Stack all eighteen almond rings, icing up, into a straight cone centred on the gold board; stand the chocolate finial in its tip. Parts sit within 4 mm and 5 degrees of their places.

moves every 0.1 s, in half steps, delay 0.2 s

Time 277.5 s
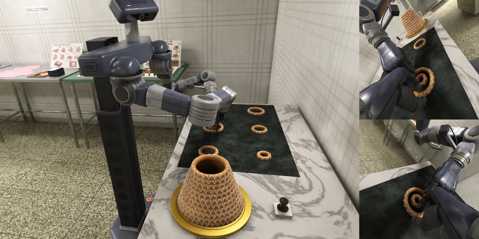C525 R538646529500600500487500599012t515527625i515567625m507543574r490540566l479539560e512581435 L535646553500600500487500599013t515472624i515433625m506457574r490460566l479461560e480626622

R500518498t500505499i500496500 L498518498t500496500i501505500
R500510498t500505499i500496500 L498510500t500496500i501505500
Rt500504500i500495500 Lt500496500i501505500
Rt500499500i500499500 Lt500497500i500505500
R498504498t501504498i501495498m500500499r500500499l500500499 Lt500496499i500504499
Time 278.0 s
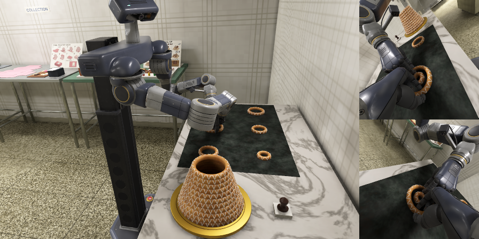C525 R538651529500600500487500599002t515535624i515562625m507543574r490540566l479539560e512585436 L535651553500600500487500599004t515467625i516439625m506456574r490460566l479461560e477628621

Rt501506498i501494498m500500497r500500497l501500497 Lt501493497i501506497m500500497r500500497l500500498
Rt501507498i501493498 Ll501500497
Rm500500497r500500497l501500497 Lt500491498i501508498m500500497r500500497
Rm500500497r500500497 Lm500500497r500500497l501499497
Rm500500497l500500498
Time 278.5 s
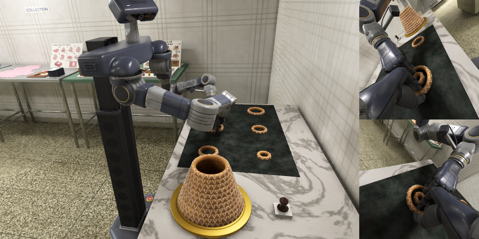C525 R538651529500600500487500599001t515536624i516560625m507543572r490540564l479539558e512585436 L535651553500600500487500599002t515465624i516441625m506456573r490460564l478461558e477628621

Lm500500497r500500497l500500498
Rm500500497r500501498l500501498 Lm500500497r500499498l500499498
hold
hold
R498500498m500501499r499501499l500501499 L498500500m500500498r499499499
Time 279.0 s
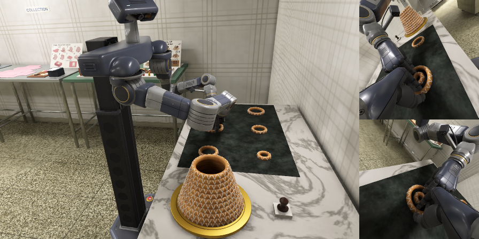C525 R538651529500600500487500599001t515536624i516560625m507543567r490540560l479539554e512585436 L535651553500600500487500599001t515465625i516442626m506456568r490460560l479460554e477628621

R498496498 L498496500
R498488498 L498488500
R499478496 L497480497
R499474488e497480488 L497474488
R498474474500502500500 L501474475
R501482449500504500500 L505482450500504500500
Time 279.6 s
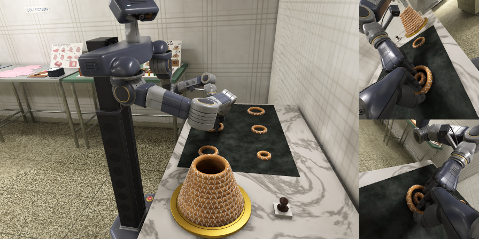C525 R538649529500600500487500599001t515536624i516560625m507544565r490541558l478541553e512584435 L535649553500600500487500599001t515465625i516441626m506456565r490459559l479459553e478628621

R505490423500504500500 L507490424
R503496405500506500500e453502437 L507496406500506500500
R501498397500506500500e446496434 L506498398500508500500
R499498396500506500500e441498438 L505498396500508498500
R497498396500508500500e438504444 L503498397500508498500
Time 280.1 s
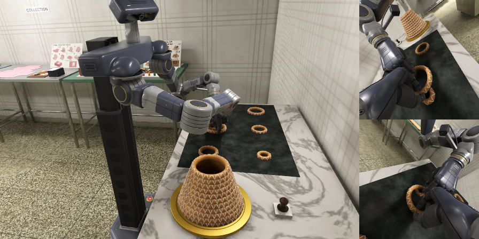C525 R539645513500600500490500600001t515536624i516560625m507544565r490541558l478541553e504581423 L537645537499600500490500600001t515464625i516441626m506456565r490459559l479459553e494626617

R493500397498510500500e432502446 L501500397500508498500
R491500397498510500500e434500453 L499500398500508498500
R489500398500510500500e433500460 L497500398500508498500
R487498398500510500500e432498464 L495498399498510500500
R483494399498510500500e436494470 L491494399498510500500
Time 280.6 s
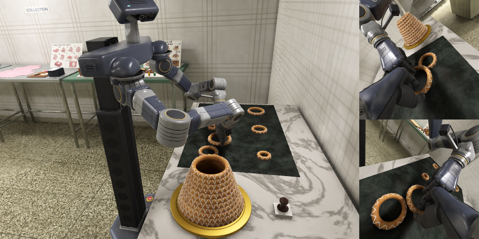C525 R538645487500600500498500600001t515536624i516560625m507544565r490541558l478541553e486581407 L538645511500600501498499600001t515464625i516441626m506456565r490459559l479459553e516622601

R482486402498510500500e432492472 L490486402500510498500
R481468408500510500500e437482477 L489468408500510498500
R480450414500510500500 L489452414498510498500
R481434426498508500500 L489434427498508498500
R482422438498508502500 L490422437498508500500e532440431
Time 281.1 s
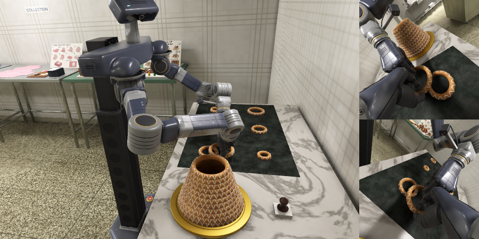C525 R534641457501600501508499600001t515536624i516560625m507544565r490541558l478541553e466579398 L536641481500600501508499600001t515464625i516441626m506456565r490459559l479459553e531614579

R483416444498508502500e470456493 L490414445498508500500
R484414446498506500500e470454496 L490412447500506500500e512462464
R481416443500506500500e469458499 L487416443500506500500e508440428
R478424437500508500500e469466499 L483424436502508500500e503432423
R473440426500508500500e467474501 L479438425500508498500e490442420
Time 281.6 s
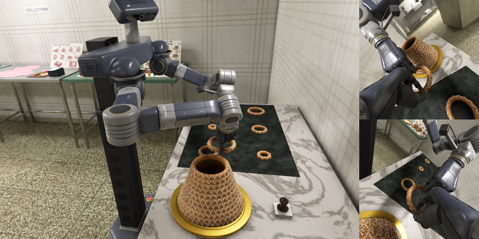C525 R529620438501600500516500599001t515537624i516560625m507544565r490541558l478541553e454569396 L533620462500600500515500599001t515464625i516441626m506456565r490459559l479459553e538599559

R469456417500508502500e467482501 L475456416498508498500e478450415
R464474412498508502500e469492501 L471474410500508500500e466460413
R461490408498508500500e471500500 L469490409500508500500e455466412
R461500410500508500500e476504501 L467500409498508498500e448468415
R461502417500506500500e484504502 L466504415498506498500e441470421
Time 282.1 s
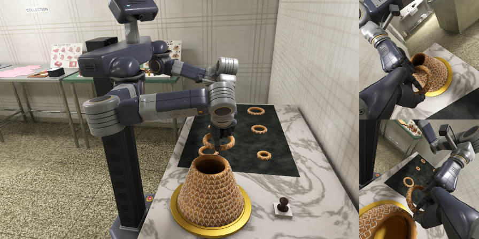C525 R522606417500600500523500597001t515537624i516560625m507544565r490541558l478541553e444563396 L527606440500600501523499597001t515464625i516441626m506456565r490459559l479459553e534583536

R466502432498504500500e490502500 L470504431498504498500e444474433
R474500450e498500500 L478502450e451476448
R484500473 L487502472
R491500490 L493502489500500498500
R498498498
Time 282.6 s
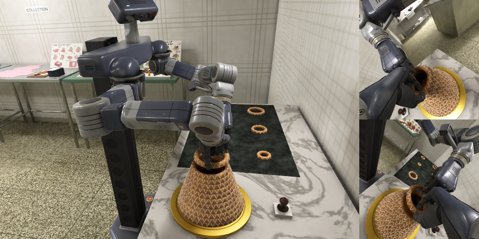C525 R512606395501600501528499596001t515536624i516560625m507544565r490541558l478541553e438563396 L519606419499600500528500596001t515464625i516441626m506456565r490459559l479459553e519575517

hold
hold
hold
hold
R497498503500502500500
R497498507 L497500507
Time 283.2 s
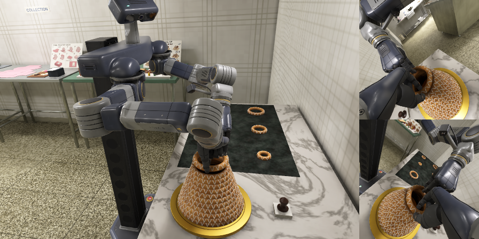C525 R512606394500600500528500596001t515536624i516560625m507544565r490541558l478541553e438563396 L518606417500600500528500596001t515464625i516441626m506456565r490459559l479459553e517574515

L498500509
hold
hold
R498498502 L499498504
hold
R498506502 L497506503
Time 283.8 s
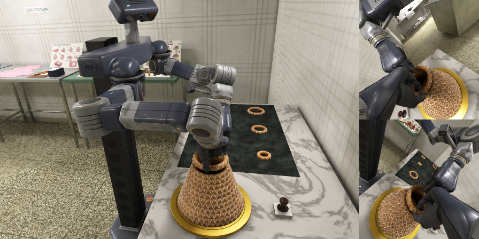C525 R512606394500600500529500596001t515536624i516560625m507544565r490541558l478541553e438563396 L518607417500600500528500596001t515464625i516441626m506456565r490459559l479459553e518575516

R496516501 L497516503
R496518501 L497518503
R497512503 L498512502
R498504502 L499506504
R498500502 L497502505
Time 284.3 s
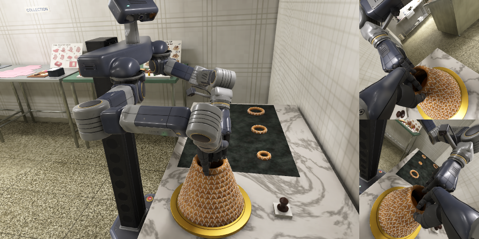C525 R511610394500600500529500596001t515536624i516560625m507544565r490541558l478541553e437565396 L518610417500600500528500596001t515464625i516441626m506456565r490459559l479459553e518576516

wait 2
Rt500503499i500496499 Lt501495498i501506498
R498498502t500501500i500499500 L499500504t500499500i500501500
R498496502t500499500i500501500 L499498504t500501500i500499500
R498494502t500498500i500502500 L499496504t500502500i500498500
R498490502t500496500i500503500 L498490502t500504500i500497500
R498482502t500494500i499505500m500500501r500500501l500500501 L497482503t500506500i499495500m500500501r500500501l500500501
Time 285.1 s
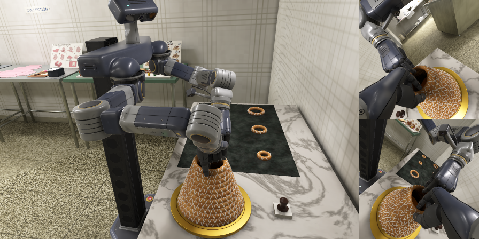C525 R511610394500600500529500596002t515535624i515561626m507544565r490541558l478541553e437566396 L518610417500600500528500596002t515465625i515440626m506456565r490459559l479459553e518577516

R499470504t500494500i499504500m500498503r500499504l500500503e506480501 L495472505t500512500i499488499m500500502r500501504
R497464505m500499504r500499504 L497464507t500518499i499482499r500501504l500500503
R497476503r500499504l500500503 L506458519500498500500t500523499i500477499m500502505r500501504l500500503
R498488502m499500502r500500504 L518458535500494500500t500525500i500476500m500500506r500501503l501502503
R501492504500502500500m499500502r500500502l500500502 L535472562500486500500t501525499i501476498m500500506r500500502l501501503
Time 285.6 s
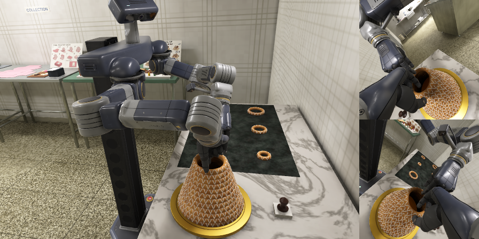C525 R511604394500600500529500596011t515529624i515566626m507543568r490541562l478541555e438562396 L518604417500600500528500596022t515478625i515427626m506456567r490460562l478459555e518574516

R499492504m500500502r500500502 L546488586498480500500t501518498r500500502l501501502e571520576
R499490504500502498500m500500502 L553498597500476500500
R499490504500504498500m500500502l501499501 L551502597500474502500t500504499l500500501
R496492501m500500502 L546508594500472502500i500499500
R496492501502504500500m500500502 L546512594502470500500
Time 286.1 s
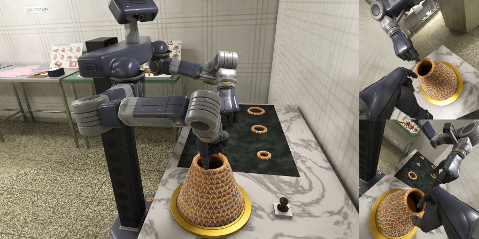C525 R511602394501600500530500595012t515528624i515567626m507543571r490540566l478541558e437562396 L529598435501600500514500599070t516511623i515395624m506457574r490460566l479461559e532577532

R498492502502506498500m500501502l500499501 L546516594502468500500e527524584
R499492504502510498500 L546518594500466502500e522522585
R499490506502512498500 L544520595500466502500
R499490504501514496500 L544520593502464500500
R499492504503516493500 L543520591502464500500
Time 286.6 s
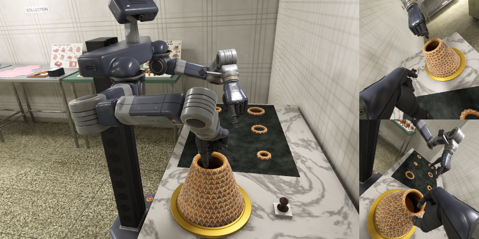C525 R511600394502600501536498593012t515528624i515567626m507543574r490540566l478539559e436561397 L542602460500600499484501599072t515513623i515394624m506457574r490460566l478461559e541585557

R499494504505518493500e479500505 L540520587502464500500e498518570
R501494504503520495500 L540520585500464500500e494518571
R501494506503522495500 L540518585500464500500
R500494508505524493500 L540518585502464500500
R499494506504524491500 L538518584502464500500
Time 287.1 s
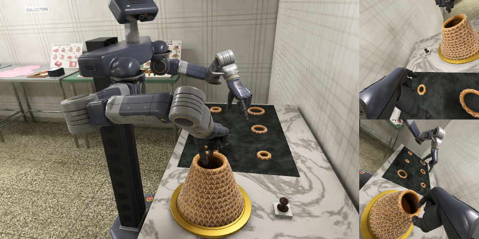C525 R512598395507600503548494587012t515528624i515567626m507543574r490540566l478539559e430561398 L553607482500600500455500589072t515513623i515394624m506457574r490460566l478461559e541592578

R499494504504526491500 L537518582500464500500e482516555
R499496506504528491500 L539518581500464500500e479514554
R500496508504530491500 L539520583502464500500e477516550
R501496506506530490500 L538518584502464500500e476516547
R501496506506530490500 L538518584500464500500e475516543
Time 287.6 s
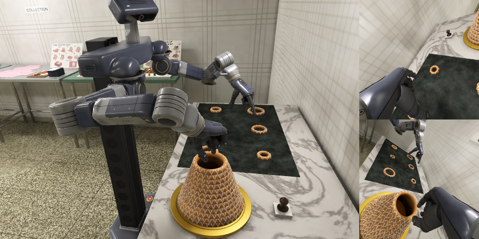C525 R513597396515599504569486571012t515528624i515567626m507543574r490540566l478539559e420564401 L565613507500600499424501565072t515513623i515394624m506457574r490460566l478461559e536597594

R499494506506532490500 L540518585500464500500e474516541
R500494508506532490500 L542520587500464500500e474514537
R500496510504532491500 L540520587500464500500e473514533
R500498510504532491500e478572513 L541520589500464500500e472512531
R502498508506534490500e496630509 L543520591502466500500e474510529
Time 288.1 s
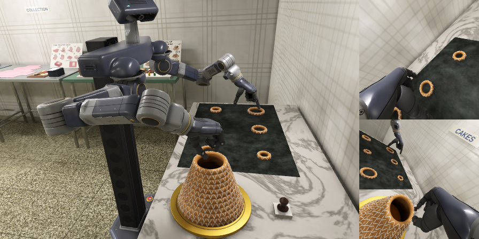C525 R514596397525597504585476547012t515528624i515567626m507543574r490540566l478539559e409566405 L577619530500600500407500536072t515513623i515394624m506457574r490460566l478461559e529602607

R503496503506536488500e509628514 L543520591502466500500e475510526
R501496504506534490500e512602518 L543522591500466500500e477508524
R500496508506534490500e513582520 L544522593500466500500e480506521
R502496510504532491500e513564520 L544520595502468500500e482506519
R502496508504530491500e512550516 L544520595502470500500e483504516
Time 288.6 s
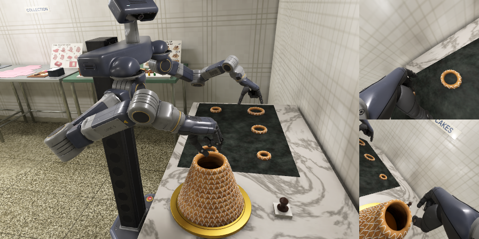C525 R515596398535594500593466517012t515528624i515567626m507543574r490540566l478539559e407592410 L589625554500600500400500503072t515513623i515394624m506457574r490460566l478461559e521605615

R502496508505528493500e513542513 L544522593500472498500e485502514
R502496508503524493500e517538512 L543526589500476498500e486502511
R502496508503520493500e519536510 L540528585500480500500e492502508
R501498506503516495500e518528506 L532526569500484500500e495502505
R501498504502510498500e517520504 L522522550502488498500
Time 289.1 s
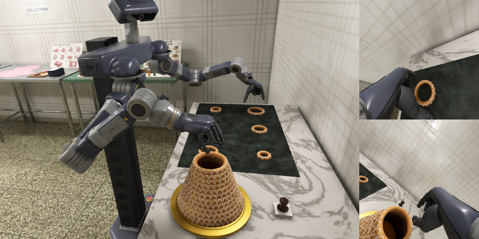C525 R516595400541591493590458489012t515528624i515567626m507543574r490540566l478539559e411606415 L602631580500600500403500476072t515513623i515394624m506457574r490460566l478461559e517606619

R498498502500506500500 L513514528502494498500
Re513512501 L505508513
R498500500500500500500
hold
hold
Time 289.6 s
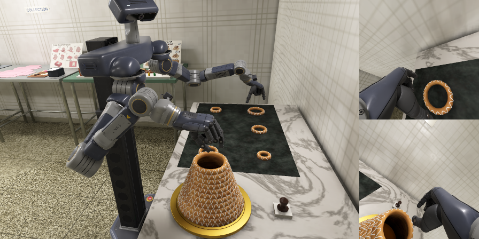C525 R517594401542590490588457480012t515528624i515567626m507543574r490540566l478539559e415612416 L607637592500600500406500467072t515513623i515394624m506457574r490460566l478461559e516607620

L498498500
hold
hold
L498498498
R498500498
L498498498
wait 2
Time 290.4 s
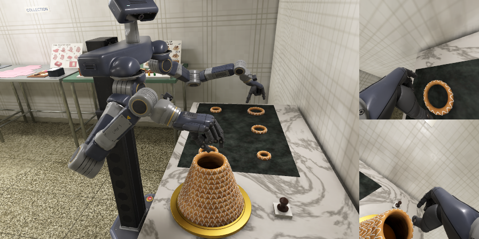C525 R517594400542590490588457481012t515528624i515567626m507543574r490540566l478539559e415612416 L607637592500600500406500467072t515513623i515394624m506457574r490460566l478461559e515607620

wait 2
B500495500
B500484500
B501472500
B501460500
B501451500
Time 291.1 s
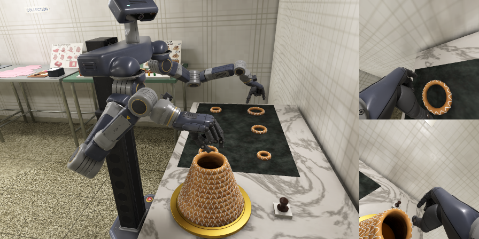C525 R517594399542590490588457481012t515528624i515567626m507543574r490540566l478539559e415612413 L607637590500600499406500467072t515513623i515394624m506457574r490460566l478461559e515607617

B501444500
B501441500
B501440500
B501443500
B501448500
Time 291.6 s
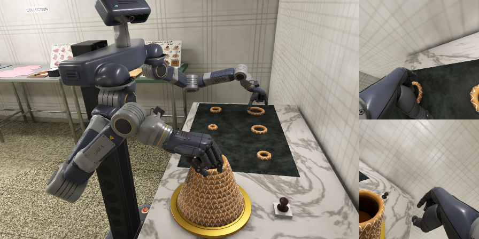C525 R511595371542590490588457480012t515528624i515567626m507543574r490540566l478539559e409612387 L601636562500600500406500467072t515513623i515394624m506457574r490460566l478461559e510607590

B501456500
B500466500
B500478500
B500491500
hold
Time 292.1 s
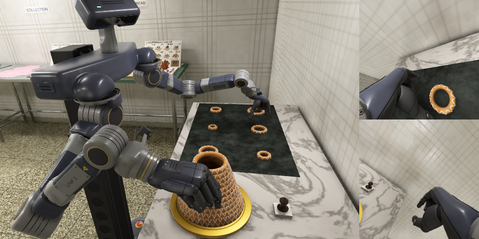C525 R505595344542590491588457480012t515528624i515567626m507543574r490540566l478539559e404612361 L596636535500600500406500467072t515513623i515394624m506457574r490460566l478461559e504607565

R500496508
hold
hold
hold
hold
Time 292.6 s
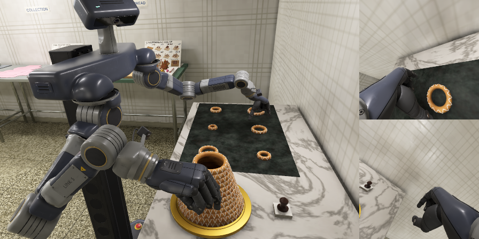C525 R505594344542590490588457481012t515528624i515567626m507543574r490540566l478539559e403612359 L596637535500600500406500467072t515513623i515394624m506457574r490460566l478461559e504607563

hold
hold
L501500512
L504500526
L508502543
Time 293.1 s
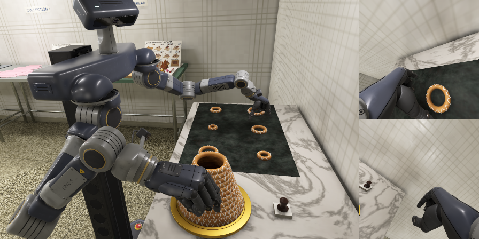C525 R505594343542590490588457481012t515528624i515567626m507543574r490540566l478539559e403612359 L596636534500600500406500467072t515513623i515394624m506457574r490460566l478461559e504607562

L511504559
L515506575
L517508584e491488516
L516508589e493484516
L517506591e499484513
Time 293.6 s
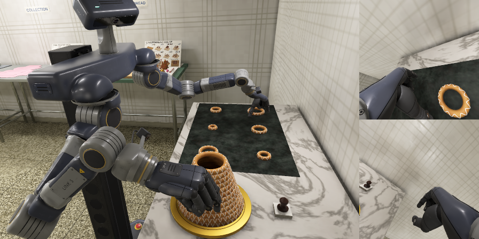C525 R505594343542590490588457481012t515528624i515567626m507543574r490540566l478539559e403612359 L599638547500600500406500467072t515513623i515394624m506457574r490460566l478461559e502606565

L518508588e504484507
L518508588
L517508584
L516512578
L512516563
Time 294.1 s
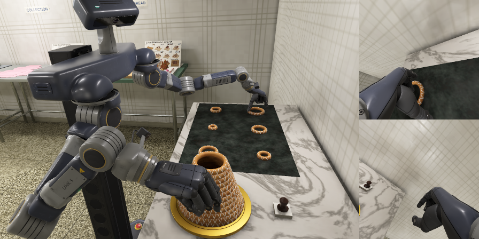C525 R505594343542590490588457481012t515528624i515567626m507543574r490540566l478539559e403612359 L604640571500600500406500467072t515513623i515394624m506457574r490460566l478461559e502601568

L508518543
L503514522
L499510506
hold
L498500498
